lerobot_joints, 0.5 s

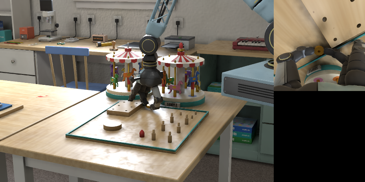R joints -4 42 11 118 -24 20 48, 621 118 16, 4 -1 -100, 97 -24 4, 27, tips 0 -28 158, 30 113 167, 0 23 160, -30 110 169. Torso joints 481. Base. Camera -646 1410 575, 70 -67 -26, -70 -72 -1
{"j1.pos": -3.7, "j2.pos": 41.7, "j3.pos": 10.5, "j4.pos": 118.2, "j5.pos": -24.3, "j6.pos": 20.3, "j7.pos": 47.9, "grip.pos": 18, "thumb_x.pos": 0.0, "thumb_y.pos": -27.5, "thumb_z.pos": 157.8, "index_x.pos": 30.3, "index_y.pos": 113.3, "index_z.pos": 166.6, "middle_x.pos": 0.0, "middle_y.pos": 22.8, "middle_z.pos": 159.6, "ring_x.pos": -30.3, "ring_y.pos": 109.7, "ring_z.pos": 169.1, "t1.pos": 481.2, "forward.pos": 0.0, "left.pos": 0.0, "turn_left.pos": 0.0}

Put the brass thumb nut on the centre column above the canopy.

{"j1.pos": -2.2, "j2.pos": 38.8, "j3.pos": 12.4, "j4.pos": 118.4, "j5.pos": -23.3, "j6.pos": 23.2, "j7.pos": 46.1, "grip.pos": 8, "thumb_x.pos": 0.0, "thumb_y.pos": -24.6, "thumb_z.pos": 156.7, "index_x.pos": 30.3, "index_y.pos": 111.8, "index_z.pos": 167.6, "middle_x.pos": 0.0, "middle_y.pos": 18.6, "middle_z.pos": 157.9, "ring_x.pos": -30.3, "ring_y.pos": 112.0, "ring_z.pos": 167.2, "t1.pos": 481.3, "forward.pos": -0.2, "left.pos": 0.0, "turn_left.pos": 0.0}
